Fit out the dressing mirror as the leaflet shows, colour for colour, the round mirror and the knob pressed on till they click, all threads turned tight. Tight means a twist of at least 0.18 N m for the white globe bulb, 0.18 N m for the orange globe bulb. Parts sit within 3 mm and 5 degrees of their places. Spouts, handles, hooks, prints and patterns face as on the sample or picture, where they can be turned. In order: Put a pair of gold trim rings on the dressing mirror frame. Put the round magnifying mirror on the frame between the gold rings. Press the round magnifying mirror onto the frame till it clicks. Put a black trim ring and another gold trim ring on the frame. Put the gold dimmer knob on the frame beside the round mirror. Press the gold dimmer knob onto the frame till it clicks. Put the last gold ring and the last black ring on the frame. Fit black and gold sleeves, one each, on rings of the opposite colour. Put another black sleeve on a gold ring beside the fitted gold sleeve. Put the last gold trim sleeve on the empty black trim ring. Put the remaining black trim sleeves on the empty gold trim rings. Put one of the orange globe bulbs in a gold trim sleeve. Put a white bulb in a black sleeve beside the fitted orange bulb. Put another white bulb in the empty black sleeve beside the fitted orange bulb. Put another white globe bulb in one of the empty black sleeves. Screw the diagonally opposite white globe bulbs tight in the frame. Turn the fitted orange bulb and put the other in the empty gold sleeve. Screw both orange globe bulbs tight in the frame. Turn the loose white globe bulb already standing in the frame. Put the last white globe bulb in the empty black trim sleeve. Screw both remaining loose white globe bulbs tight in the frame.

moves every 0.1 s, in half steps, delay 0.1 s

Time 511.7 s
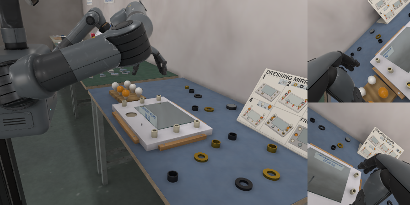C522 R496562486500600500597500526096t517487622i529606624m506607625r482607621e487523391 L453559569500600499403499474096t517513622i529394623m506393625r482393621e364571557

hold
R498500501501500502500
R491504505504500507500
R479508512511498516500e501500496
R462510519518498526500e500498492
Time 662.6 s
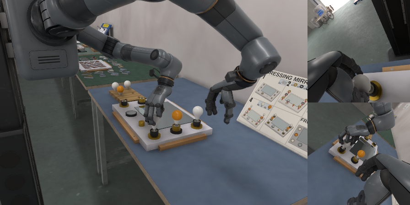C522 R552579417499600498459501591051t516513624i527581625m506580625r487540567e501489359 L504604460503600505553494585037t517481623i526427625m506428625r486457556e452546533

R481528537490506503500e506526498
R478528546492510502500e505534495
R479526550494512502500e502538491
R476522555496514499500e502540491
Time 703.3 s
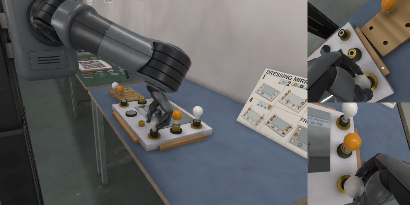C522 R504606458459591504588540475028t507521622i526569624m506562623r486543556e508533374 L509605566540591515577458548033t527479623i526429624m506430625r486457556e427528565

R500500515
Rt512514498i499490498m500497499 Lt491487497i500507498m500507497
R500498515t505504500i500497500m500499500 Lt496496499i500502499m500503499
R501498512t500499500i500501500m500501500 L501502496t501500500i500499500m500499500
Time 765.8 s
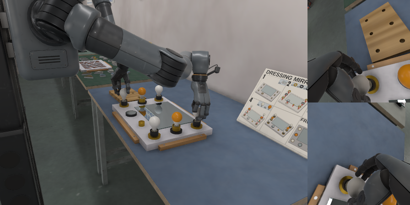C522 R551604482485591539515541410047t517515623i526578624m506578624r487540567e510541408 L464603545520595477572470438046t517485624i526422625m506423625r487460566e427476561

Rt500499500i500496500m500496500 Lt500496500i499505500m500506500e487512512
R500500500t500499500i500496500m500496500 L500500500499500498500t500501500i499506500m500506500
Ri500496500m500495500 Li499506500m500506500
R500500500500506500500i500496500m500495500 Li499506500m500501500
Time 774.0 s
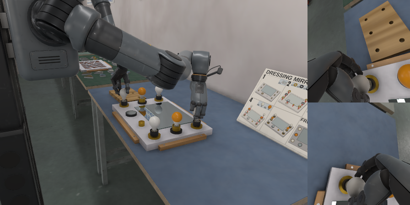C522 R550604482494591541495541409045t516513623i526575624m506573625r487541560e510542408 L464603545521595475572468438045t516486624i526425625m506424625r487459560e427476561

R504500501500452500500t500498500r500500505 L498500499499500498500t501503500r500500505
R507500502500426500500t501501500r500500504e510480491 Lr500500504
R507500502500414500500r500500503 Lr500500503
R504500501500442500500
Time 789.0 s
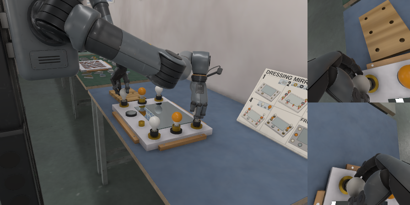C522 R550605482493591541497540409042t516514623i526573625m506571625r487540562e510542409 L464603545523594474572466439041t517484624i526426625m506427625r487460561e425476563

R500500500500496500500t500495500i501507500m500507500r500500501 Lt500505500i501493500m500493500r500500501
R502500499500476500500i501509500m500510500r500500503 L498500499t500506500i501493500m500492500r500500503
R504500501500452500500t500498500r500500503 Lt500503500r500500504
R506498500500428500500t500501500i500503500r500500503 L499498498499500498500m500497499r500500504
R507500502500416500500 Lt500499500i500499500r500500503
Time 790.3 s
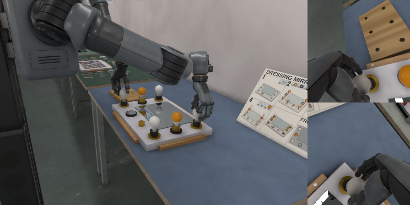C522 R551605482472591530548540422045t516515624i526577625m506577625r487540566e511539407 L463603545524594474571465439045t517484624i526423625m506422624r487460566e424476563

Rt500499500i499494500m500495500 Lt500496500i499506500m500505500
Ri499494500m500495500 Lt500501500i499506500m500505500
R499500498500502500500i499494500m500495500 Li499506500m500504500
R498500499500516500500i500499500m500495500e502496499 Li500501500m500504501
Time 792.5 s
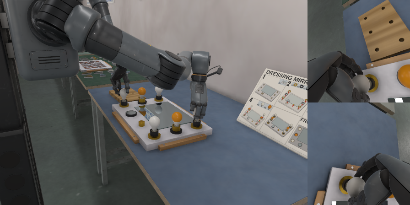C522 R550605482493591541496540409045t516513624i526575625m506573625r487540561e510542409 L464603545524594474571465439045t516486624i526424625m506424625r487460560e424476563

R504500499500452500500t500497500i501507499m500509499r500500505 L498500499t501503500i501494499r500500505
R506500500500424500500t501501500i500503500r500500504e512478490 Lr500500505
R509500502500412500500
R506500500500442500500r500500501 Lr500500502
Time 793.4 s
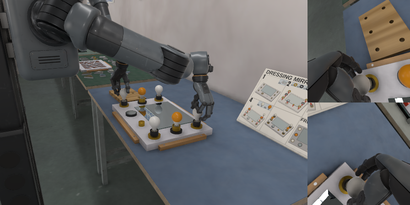C522 R551605482471591530549541423053t517512624i527581625m506582624r487540566e512538406 L463603545524594474571465439052t517487624i527419624m506419625r487460567e424476563

Rt500505500 L501500502t500495500i500505500m500506500
R500500500t500504500i499495500m500495500 Lt500496500i500505500m500506500
Rt500499500i499495500m500495500 L500500500t500496500i500505500m500506500
R500500500500504500500i499494500m500495500 Lt500501500i500504500m500506500
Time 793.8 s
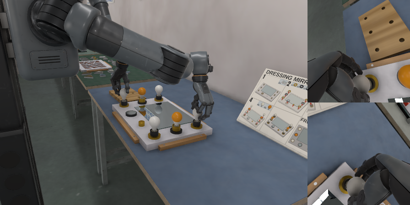C522 R551605482471591530549541423043t517516624i526575625m506575624r487540566e512538406 L464603545524594474571465439041t517483624i526425624m506426625r487460567e424476563

R499500498499518498500i499494500m500495500 Li500504500m500506500
R498500499499536498500i499494500m500496500 Li500504500m500501499
R494500500500554500500i500500499m500496500 Li500505500
R491500498500566500500i500500499m500496500e494512508 Lt500492499i500502499m500505498r500500499
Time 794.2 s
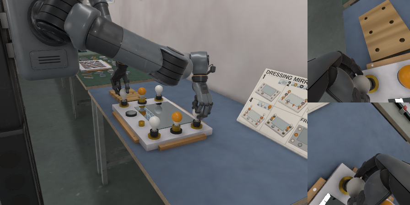C522 R551605482480591536528540413040t517514624i526571625m506570624r487540566e511540407 L463603545524594474571465439040t517485624i526429625m506428625r487460567e424477563

R494500500500562500500t500505500i500495499m500499500e495508505 Lt501485498i500505499m500509498r500500497
R496500501500546500500t501512499i499491499m500496499r500500498 Lt501480496i499508498m500511497
R496498501500526500500t501516498i499490499m500494498r500500497 Lt501487498i500506499m500508498r500500497
Rt501516497i499489498m500493497r500500497 Lr500500497
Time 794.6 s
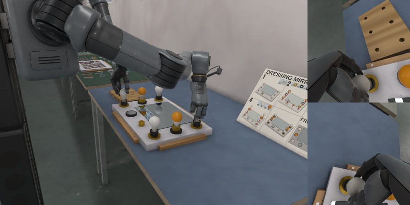C522 R550605482494591541496540409037t517516624i526570625m506569625r487540565e510542408 L464603545524594474571465439036t517482623i526429624m506429625r487460563e424477563

Rt501514498i499490498m500494498r500500497 Lr500500497
Rt501515497i499489497r500500497 Lr500500497
Rt501512498i499491498m500495498r500500498 Lt501491499i500505499m500507498
R500498500t500504500i500497500m500498500r500500501 Lt500497500i500502500m500502500r500500501
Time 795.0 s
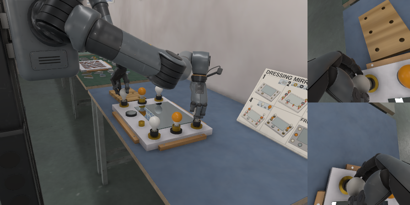C522 R550605482494591541496540409038t517516624i526571625m506569625r487540562e510542408 L464603545524594474571465439038t517483624i526428625m506429625r487460560e424477563

Rt500499500i500501500m500501500r500500502 L500500500t500501500i500499500m500499500
Rt500499500i500501500m500501500 Lt500501500i500499500m500499500
Rt500498500i500502500m500502500 Lt500502500i500498500m500498500
Rt500498500i500502500m500502500 Lt500502500i500498500m500498500
R500500500500496500500t500495500i501507500m500507500r500500501 Lt500505500i501494500m500493500r500500501
R502500499500476500500t500495500i501510499m500510500r500500502 Li501493500m500492500r500500503
R506500498500454500500t500498500i501507499r500500503 L498498499499500498500t500502500r500500504
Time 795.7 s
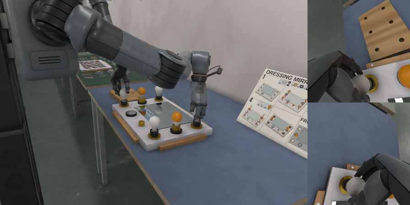C522 R550605482492591540499541409048t517512624i526577625m506575625r487540564e510542408 L464603545524594474571465439048t517487624i526423625m506423625r487460562e424477563

R506500500500430500500t500501500
R507500502501418502500 Li500499500r500500502
R504500501500444500500
Lr500500501
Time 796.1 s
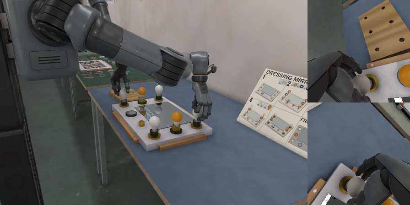C522 R551605482473591531544541420054t517512624i527582625m506581625r487540566e511539407 L463603545525593474571464439053t517488624i527419625m506418625r487460566e423476563

Ri500499500
hold
Rt500503500i500497500m500497500 Lt500497500i500503500m500504499
Rt500505500i500495500m500495500 L500502500t500495500i500505500m500506499
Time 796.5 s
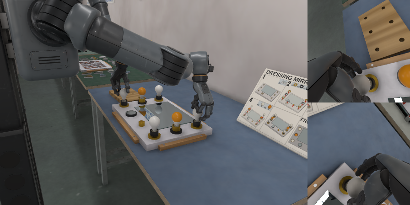C522 R551605482473591531547540421052t517512624i527581625m506581625r487540566e512539406 L463603545525593474571464439051t517488624i527420625m506419625r487460566e423476563

R498500501t500505500i500495500m500495500 Lt500495500
Rt500504500i500495500m500494500 L500502500t500496500i500505500m500505500
R500500500t500499500i500495500m500494500 Lt500496500i500505500m500504500
Ri500495500m500494500 Lt500501500i500505500m500504500
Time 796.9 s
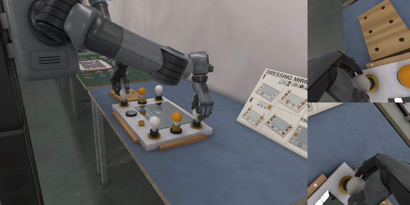C522 R551605482473591531547540421042t517516624i526574625m506573625r487540566e511539406 L464604545525593474571464439041t516483624i526426625m506426624r487460566e423477563

R500500500500502500500i500495500m500494500 Li500505500m500504500
R498500499500518500500i500495500m500494500e501496502 Li500501500m500504500
R496500499500536500500t500504500i500499500m500498499 L500500500t500498500m500499500
R494500500500554500500t501512499i500496499m500496498r500500499 Lt501490499i500504499m500502499r500500499
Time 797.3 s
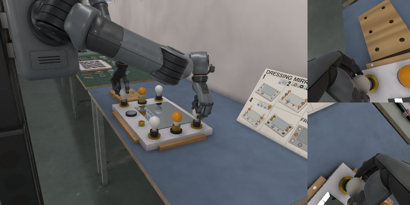C522 R551605482477591534536540416039t516514624i526571625m506569625r487540566e511539407 L463604545524593474571464439040t516485624i526428625m506429625r487460566e424477563

R492500500500568500500t502519497i499493498m500492497r500500497 Lt501483498i499508499m500506498r500500497
R494500500500560500500i499492498 Lt502480496i499510498m500510497
R496500499500544500500t501518497i499490498m500490497r500500497 Lm500509497r500500497
R498500499500526500500t501517497r500500497 Lt502480496i499512497m500510497r500500497
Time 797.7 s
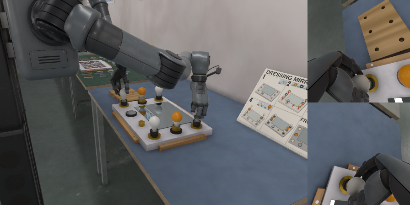C522 R550605482494591541497541409036t517517624i526571625m506569625r487540563e509542408 L464604545524593474571464439036t517482623i526429625m506429624r487460563e424477563

Lr500500497
Rr500500497 Lm500510497r500500497
hold
Rt501513498i499493499m500493498 Lt501484497i499508498m500507498
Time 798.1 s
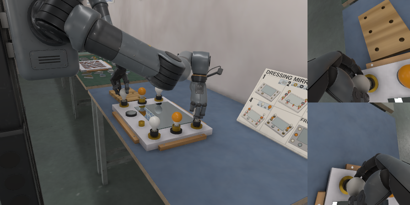C522 R550605482495591541493541409036t516517624i526571625m506568625r487540559e509543409 L464604545524593474571465439036t517482624i526429625m506430624r487460559e424477563

R500498500t500504500i500498500m500497500r500500501 L500498500t500495499i500503499m500503499r500500501
Rt500499500i500501500m500501500 Lt500501500i500499500m500499500
Rt500499500i500501500 L500496500t500501500i500499500m500499500
Rt500498500i500502500m500502500 Lt500501500i500498500m500498500
Rt500498500i500502500m500502500 Lt500502500i500498500m500498500
R500500500500496500500t500495500i501507500m500507500r500500501 Lt500505500i501493500m500493500r500500501
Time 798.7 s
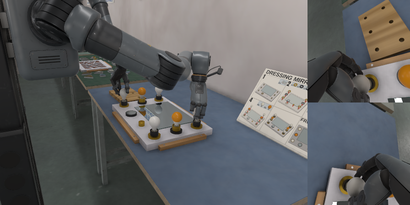C522 R550605482495591541493541409041t516515624i526573625m506571625r487540560e509543409 L464603545525593474571464439041t516484624i526427625m506427624r487460560e423476563

R502500499500476500500i501508500m500511499r500500504 Lt500505500i501492500m500492500r500500504
R504500499500452500500t501498500r500500505e510484493 Lt500502500r500500505
R506500500500426500500t501501500m500504500r500500504
R509500502500412500500m500501500 Lr500500502
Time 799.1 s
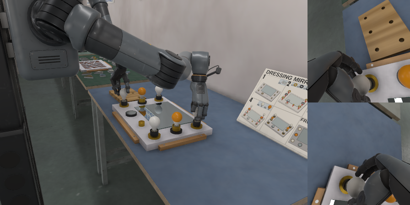C522 R551605482485591538517541410054t516511624i527581625m506581624r487540565e511540407 L464603545525593474571464439053t516488624i527419625m506419624r487460565e423477563

R504500501500442500500r500500501 Lr500500501
R500498500500478500500r500500501 Lr500500501
hold
hold
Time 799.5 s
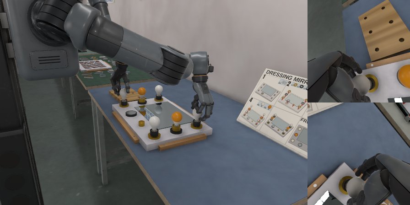C522 R551605482472591531547541422053t517512624i527581625m506582625r487540566e512539406 L464603545525593474571464439053t516488624i527419625m506419624r487460566e423476563

R500502500t500503500i500497500m500497500 Lt501497500i500503500m500503500
Rt500505500i500495500m500495500 Lt501495500i500505500m500505500
Ri500495500m500495500 Lm500505500
Rt500499500i499494500m500495500 Lt500496500i500505500m500505500
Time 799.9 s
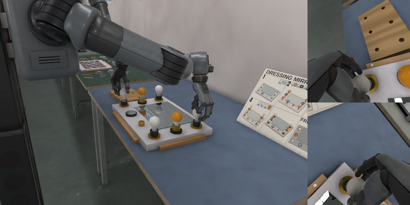C522 R551605482473591531547541422046t517515624i526577625m506577625r487540566e512539406 L464603545525593474571464439045t517484624i526423625m506423624r487460566e423476563

Rt500499500i499494500m500495500 Lt500496500i500505500m500505500
R500500500500504500500i499494500m500495500 Lt500501500i500505500m500505500
R498500499500518500500i499494500m500495500 Li500505500m500505500
R496498499500536500500i500498500m500495500 Lt500497500i500501500m500501500
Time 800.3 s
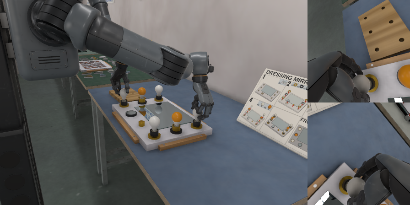C522 R551605482475591532542541419041t517514624i526571625m506571625r487540566e511539406 L463603545524593474571465439040t517484624i526428625m506428625r487460566e423477563

R494498500500554500500m500495500 Lt500488498i500504499m500504498r500500498
R494500500500568500500t500502500i500497499m500499500e495510510 Lt501481496i499507498m500507497r500500497
R494500500500562500500t500509499i499493498m500497498r500500499 Lt501480496i499509498m500509497r500500497
R494498502500546500500t501517497i499490497m500494497r500500497 Li499511498m500511497r500500497
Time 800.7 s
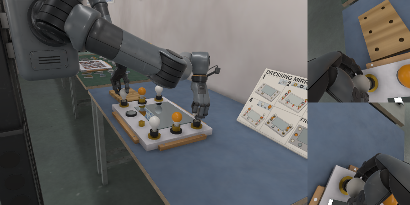C522 R551605482491591540503541409038t516515624i526570625m506569625r487540566e510542408 L464603545525593474571464439036t517481623i526428624m506428624r487460564e423477563

R496498501500524500500t502521496i499488497m500491497 Lr500500497
Rr500500497 Lt502481496r500500497
Rm500491497r500500497 Lm500510497r500500497
Ri499487497r500500497
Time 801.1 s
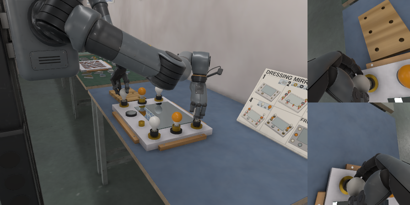C522 R550605482495591541493541409036t516517623i526570625m506569624r487540562e510543408 L464603545525593474571464439036t517481623i526429625m506429624r487460560e423477563

Rt501514498i499490498m500493498 Lt501485498i499508499m500507498
Rt500505499i500497499m500498499r500500501 L500500500t500495499i500503499m500503499r500500501
R500498500t500499500i500501500m500501500r500500502 L500502500t500501500i500499500m500499500
Rt500499500i500501500m500501500 L500500500t500501500m500499500
Rt500498500i500502500m500502500 Lt500501500i500498500m500498500
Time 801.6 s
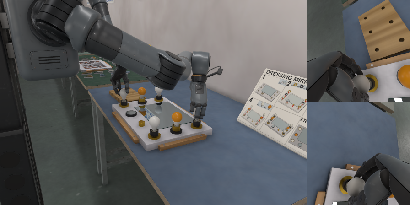C522 R550605482495591541494541409040t516515623i526572625m506570624r487540562e510542408 L464603545525593474571464439040t516483623i526427625m506427624r487460560e423477563

Rt500498500i500502500m500502500 Lt500502500i500498500m500498500
R500500500500496500500t500495500i501507500m500507500r500500501 Lt500505500i501493500m500493500r500500501
R502500499500476500500i501509500m500510500r500500502 Lt500506500i501493500m500492500r500500504
R504500499500450500500t500498500r500500503 L498500499t500503500r500500505
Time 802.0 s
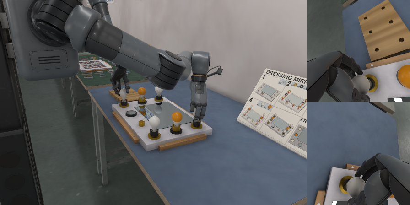C522 R550605482492591541501541409051t516511623i526579625m506578625r487540564e510542408 L464603545525593474571464439050t516488623i526421625m506421625r487460562e423477563

R506500500500422500500t500501500i500503500 L498498499498500501500r500500504
R507500502501408502500r500500502e512476490 L498498499i500499500r500500503
R504498501500438500500 L499500498499500498500
hold
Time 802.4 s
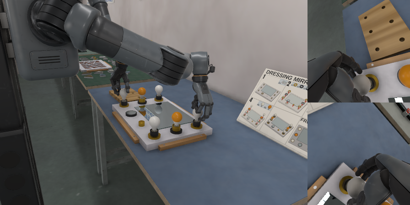C522 R551605482472591530548541422054t516512623i527582625m506582625r487540566e512538406 L463603545525593473571464440053t516489623i527419625m506418625r487460566e423476563

R500500500500498500500
R500500500
Rt500503500i500497500m500497500 Lt500497500i500503500m500503500
Rt500505500i500495500m500495500 Lt500494500i500505500m500505500
R498502499t500505500i500495500m500495500 L501502502m500505500
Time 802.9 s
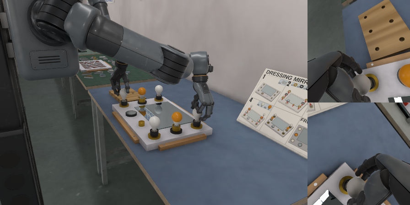C522 R551605482472591530549541423051t516513623i527580625m506580625r487540566e512538406 L463603545525593473571463440050t516487623i527420625m506420625r487460567e423477563

Rt500504500i499494500m500495500 Lt500496500i500505500m500505500
R500500500t500499500i499494500m500495500 Lt500501500i500505500m500505500
Ri499494500m500495500 Li500505500m500505500
R500500500500502500500i499494500m500495500 Li500505500m500505500
